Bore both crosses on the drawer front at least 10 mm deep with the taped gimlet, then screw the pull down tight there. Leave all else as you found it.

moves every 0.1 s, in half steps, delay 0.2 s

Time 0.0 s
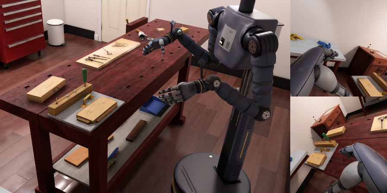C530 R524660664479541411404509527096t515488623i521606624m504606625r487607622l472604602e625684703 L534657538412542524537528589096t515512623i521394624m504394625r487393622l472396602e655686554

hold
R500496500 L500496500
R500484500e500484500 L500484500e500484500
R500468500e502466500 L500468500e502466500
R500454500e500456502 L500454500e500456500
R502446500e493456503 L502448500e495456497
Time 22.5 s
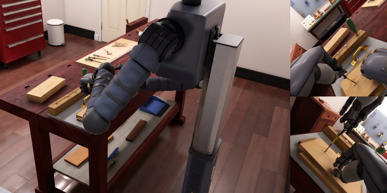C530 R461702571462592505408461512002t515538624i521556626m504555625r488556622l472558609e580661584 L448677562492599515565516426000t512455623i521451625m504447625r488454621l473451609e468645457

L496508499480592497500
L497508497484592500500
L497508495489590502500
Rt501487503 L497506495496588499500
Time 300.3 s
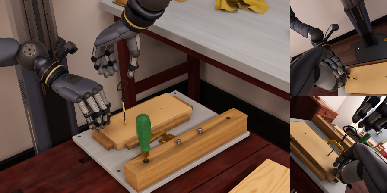C530 R465646471533592479577461450001t516539623i521556625m504556625r488557621l472558610e352595496 L480615473500600500585500447029t515475625i521431625m504431625r488431622l473429609e521554530

hold
L502514500502496500500
L506534501502492502500t500498500m500501500r500501500l500501500
L507546503502492502500t500494500i500509500m500505500r500505500l500505500
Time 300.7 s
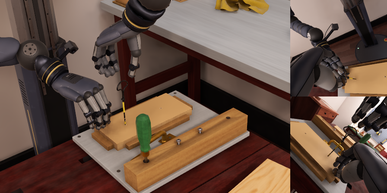C530 R465646471533592479577461450001t515539624i521556625m504555625r488557621l472558610e352595496 L480615474500600500585500447029t515475625i521431625m504431625r488431622l473429609e521554530

L502544502502494502500i500507500
L500532500t500495500i500505500m500505500r500505500l500505500
L500522498t500496500i500505500m500505500r500505500l500505500
L500512498t500496500i500505500m500505500r500505500l500505500
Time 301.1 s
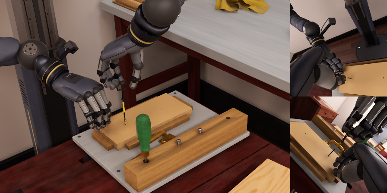C530 R466646471533592479577461450001t515539624i521556625m504556625r488557621l472558610e352595496 L481624474499600502588502452018t515470625i521438625m504435625r488435622l473433609e520559531

L500504500500498500500t500495500i500505500m500505500r500505500l500506500
L500500500500496500500t500495500i500505500m500505500r500505500l500506500
L500500500500494500500t500495500i500505500m500505500r500505500l500506500
L500502498t500495500i500506500m500505500r500505500l500506500
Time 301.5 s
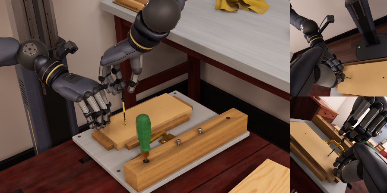C530 R465646471533592479577461450001t515539624i521556625m504556625r488557621l472558610e352595496 L481626474499600502588502453008t515465625i521443626m504441625r488441622l472440609e519560531

L500504498500496500500t500495500m500505500r500505500l500505500
L496506499500470500500t500497499i500502499m500501499r500504500
L490506502500430498500t502481492i499510495m500505497r500506500l500504500e552516556
L487504505500404498500t504466481i498517491m501508495e567518577
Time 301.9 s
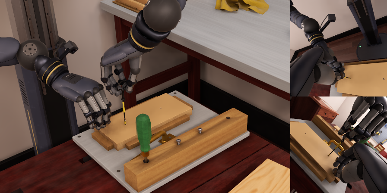C530 R465646471533592479577461450001t515539624i521556625m504555625r488557621l472558610e352595496 L480626474499600502591502458000t515461625i521448626m504446626r488447622l472447610e520560532

L484502504500396498500t506459474i498521488m501511494e561514579
L485500497500400500500t507463476
L486498493500410500500t508468479i497520489
L488498491500418500500t507475486i498516493m500509496e518514541
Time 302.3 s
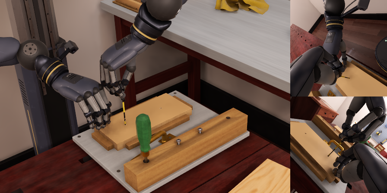C530 R466646471533592479577461450001t515539624i521556625m504556625r488557621l472558610e352595495 L478627475500600502597499525000t513451621i522451624m504446625r488452622l472450610e531564546

L489498488500420498500t506479489i498513494m500508496e506522534
L491498488500420498500e494532526
L493498487498416498500t507473484i497517491m501509495
L495498485498408498500t507472482i496515492m501511495
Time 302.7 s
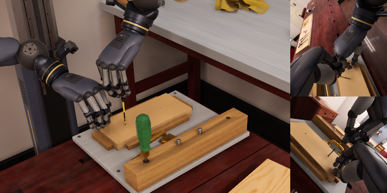C530 R465646471533592479577461450001t515539624i521556625m504556625r488557621l472558610e352595495 L475627474500600501565499576000t513451621i523452624m504446625r488452622l472450610e535567555

L496498482498400498500t506475484i496513493m501511495
L500500482500396498500t508473481i497515491m501512494
L504498481500394498500i498516491
L508498482500394498500e412540463
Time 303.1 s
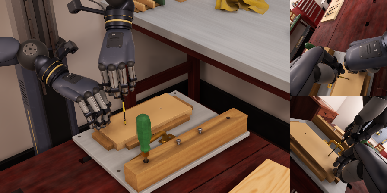C530 R465646471533592479577461450001t515539624i521556625m504556625r488557621l472558610e352595495 L474627471499600500501500600000t512448620i521455623m503445625r488452622l472450610e527579558

L509498488500412498500t505483490i498509495m502508496e426524463
L505498495500456498500t501498499i500502499m501501499
L502496502500494498500t500502500i500498500m500499500r500499500l500499500
L501492504500510498500t499503501i499496501m500498500r500497500l500497500
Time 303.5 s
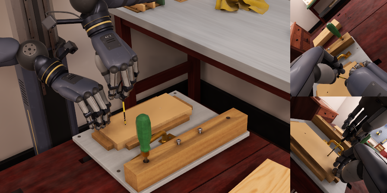C530 R465646471533592479577461450001t516539624i521556625m504556625r488557621l472558610e352595495 L474627468499600500438500579000t513447619i523456622m502445625r488452622l472450610e510588552

L501484504500520500500t500504501i500496500m500497500r500495500l500496500
L501472504502532500500t501508502i500491501m500496499r499491500l500492500
L499460504502542500500t502521504i501482503m500489499r500481500l500482500
L495454505500548500500t503529505i501476503m501486498r501475499l500479500
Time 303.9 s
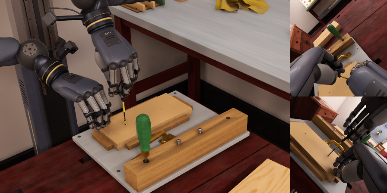C530 R465646471533592479577461450001t515539624i521556625m504556625r488557621l472558610e352595495 L475624469500600500446500584000t511449619i522453622m502439627r487448622l472447609e511588553

Rt498483503 L497460507500560500500t503514503i499490502m502496499r501493500l501493500e556464512
L498480511502586502500t502508501i499494500m502500500r500498500l501497499e575452522
L501496514502604502500i499499500r500503500e579442525
L505500515500604502500
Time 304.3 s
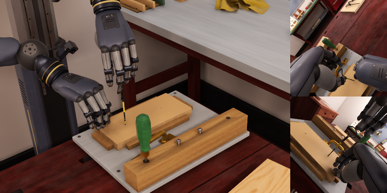C530 R465646471533592479577461450001t515539624i521556625m504556625r488557621l472558610e352595495 L474615470501600500485500599026t514472624i522433625m503429625r488429622l472430610e521582554

L507500513500598502500t500502500
L508502510500592502500
Rt499484503 L510502508500590502500i500499500
L512502506500590502500
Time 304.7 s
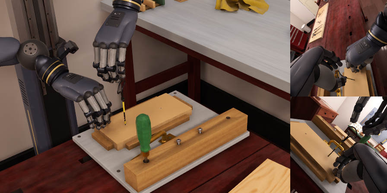C530 R466646471533592479577461450001t515539624i521556625m504556625r488557621l472558610e352595496 L475615474501600500557499582028t515475624i521432625m504430625r488430622l473429609e535570557

L513502503500592502500
L515502503502594502500
L514500499502600502500e462476431
L516500496500610500500e450462413
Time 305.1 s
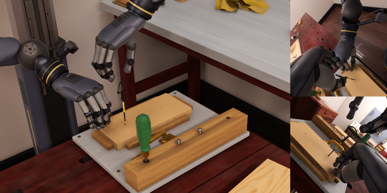C530 R466646471533592479577461450001t515539624i521556625m504556625r488557621l472558610e352595496 L477615475501600500596500529029t515475624i521431625m504431625r488430622l473429609e536563551

L517502492500618500500e432460407
Rt499485503 L516502490500620500500e418464408
L510500492502590500500
L505500495502542498500
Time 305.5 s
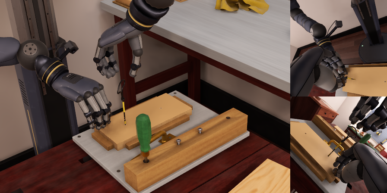C530 R466646471533592479577461450001t515539624i521556625m504556625r488557621l472558610e352594496 L481616475499600499586500449029t515475624i521431625m504431625r488430622l473429609e525556534

L504502499
hold
hold
hold
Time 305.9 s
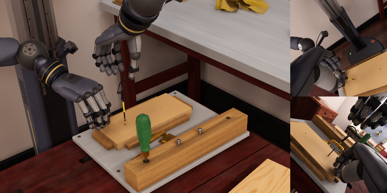C530 R465646471533592479577461450001t515540624i521556625m504556625r488557621l472558610e352595496 L481615474500600500567500426029t515475624i521431625m504431625r488430622l473429609e516553526

L495496489502476500500
Rt500485503 L490496484504452499500
L492514492506444499500
L494534501506448499500t500497500i500503500m500504500r500504500l500504500
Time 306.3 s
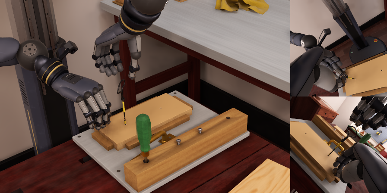C530 R465646471533592479577461450001t515540624i521556625m504556625r488557621l472558610e352595496 L481615473500600501576500435029t515475624i521431625m504431625r488430622l473429609e517553526

Rt499485504 L498540502502466500500t500493500i500507500m500507500r500505500l500505500
Rt499486504 L500538500t501491498i499504499m500502499r500505500
L500528498t500499500i500502500m500502500
L500518498500500500500t500498500i500503500m500504500r500505500l500504500e498500498
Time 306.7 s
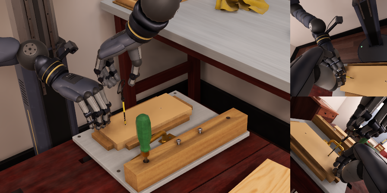C530 R465646471533592479577461450001t515540624i521556625m504556625r488557621l472558610e352595496 L480621473500600504592501461020t515471624i521435625m504435625r488434622l473433609e520558531

L502508498500498500500i500502501m500504501r500505500l500504500
Rt499484502 L504502499500496500500t500498501i500504500m500505500r500505500l500504500
L502502500500496500500t500498501i500504500m500505500r500505500l500504500
L500502498500496500500t500497500i500505500m500505500r500505500l500504500
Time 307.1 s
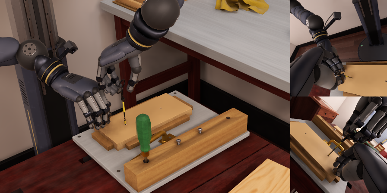C530 R465646471533592479577461450000t515541625i521556625m504556625r488557621l472558610e352594496 L480624473500600504592501462015t515468624i521438625m504439625r488440622l473437609e519559531

Rt499484503 L500502498500496500500t500495500i500504500m500505500r500505500l500504500
L498504500500488500500t500495500i500505500m500505500r500505500l500504500
L496506501500452498500t500496500i500505500m500505500r500501500l500504500
L494506501499414496500t500495500i500505500m500504500l500504500
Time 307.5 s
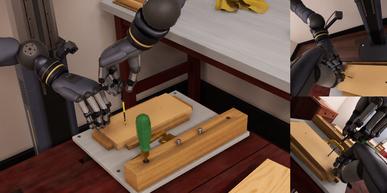C530 R465646471533592479577461450001t515540623i521556625m504556625r488557621l472558610e352595496 L479625473500600504594501465005t515464624i521443625m504445625r488445622l472442609e520560532

Rt498483503 L494502501500400498500t500495500i500504500m500501500l500504500e562516576
L492500500498400498500t501487495i499506497m500504497r500504498l500506500
L491502498498406498500t504472486i499513493m501509495r500506497
Rt499484504 L491500496500412498500t507462476i498520488m501514492r501508497e525512546
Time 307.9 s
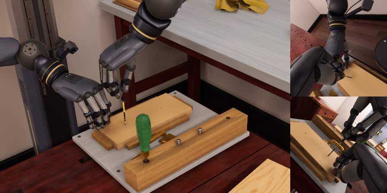C530 R466646471533592479577461450001t515540623i521556625m504556625r488557621l472558610e352595496 L478625473501600504597498524000t514460625i521448626m504446626r488444622l472447609e530563543

L490500494500418498500t507464477r501504499e510518535
L494498493498418498500r501502499
L496498491498416498500t508472482i497519490r500501500
L498498490499410496500t506480488i498515493m504510495
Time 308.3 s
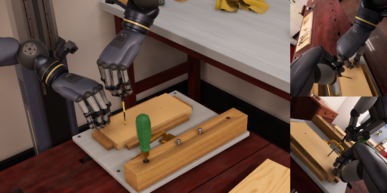C530 R465646471533592479577461450001t515540624i521556625m504556625r488557621l472558610e352595496 L476626472500600503563497577000t513448619i522451624m501448625r488452620l472451609e535565553

L499498488499400496500t505486493i498511495m503508496r500499501
Rt499483503 L501498485497392497500t506483490i498513494m503510495r500500501
L505500485497390497500t505486493i499511495m501509496
L506500490497416497500t503492496i500505498m501505498r500501500
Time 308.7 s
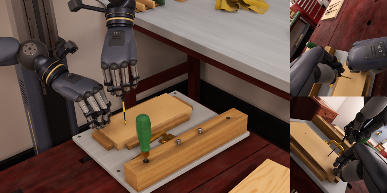C530 R465646471533592479577461450001t515540624i521556625m504556625r488557621l472558610e352594496 L475626471500600503499497600000t513448620i521451624m503447625r488452620l472451609e529576556

L503498495500464498500t499500500i499500500m499500500
Rt498482502 L502496500502498500500t499502500i499498500m500498500r500499499l500498500
L502490502500512500500t500503500i500497500m500497500r500496500l500497500e516488496
L502482502500522500500t500504500i500497499m500496499r500496499l500495500
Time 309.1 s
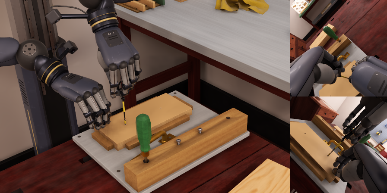C530 R465646471533592479577461450001t516540624i521556625m504556625r488557621l472558610e352594496 L475625469500600502454498589000t513449620i522450624m503447626r488451621l472451609e516585553

Rt498482503 L500470502500534500500t501511502i500492500m500491500r500489500l500488500
L502458502500542500500t502523504i500482502m501483500r500483501l499483501
L499452504500546500500t503527505i500481502m501486499r500480502l500480501
Rt498483504 L499462506500562502500t502512503i499492501m501496499r500493501l500492500
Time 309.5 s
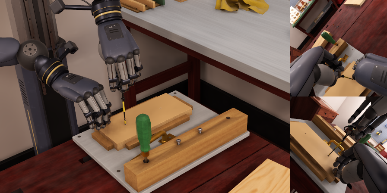C530 R466646471533592479577461450001t515539623i521556625m504556625r488557621l472558610e352595496 L475621470500600502472499596000t512455620i522445624m503438626r488443620l472442609e521581553

L500484508500586502500t501505501i499497500m501502499r499498500l501497499e561446515
L504498509500600502500t501501500
L508500508500598502500m500501500
L508500506499592504500
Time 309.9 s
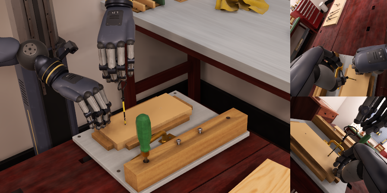C530 R466646471533592479577461450001t515539624i521556625m504556625r488557621l472558610e352595496 L475614471501600502524498597027t515474624i521432625m504430625r488431621l472429609e531572555

L507502505499588504500
L507502503500586502500
L508500500500588502500
L510500500500594502500
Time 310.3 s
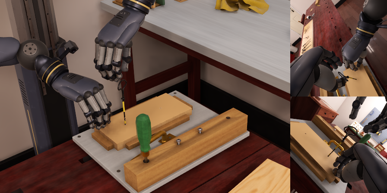C530 R466646471533592479577461450001t515539624i521556625m504556625r488557621l472558610e352595496 L477614473501600501580499560029t515475624i521431625m504431625r487431621l473429609e538562554

L510502500500602502500
L512500497500610500500e443476421
L511500495498608500500e436470416
L507500494500572500500e453476445
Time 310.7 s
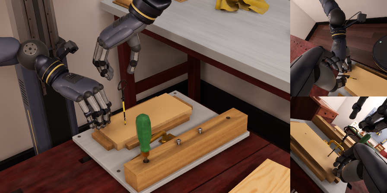C530 R466646471533592479577461450001t515539624i521556625m504556625r488557621l472558610e352595496 L479614474500600500600500492029t515475624i521431625m504431625r487431621l473429609e531559543

Rt499483503 L503502497500528500500
hold
hold
hold
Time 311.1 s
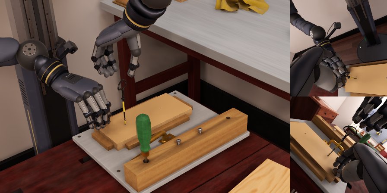C530 R465646471533592479577461450001t516540624i521556625m504556625r488557621l472558610e352595496 L480614473499600500587500451029t515475624i521431625m504431625r487431621l473429609e522555531

hold
Rt499482503 L500522502504490501500
L503542505507480503500t500497500i500503500m500504500r500504500l500504500
L505548505504484501500t500491500i500509500m500505500r500505500l500505500
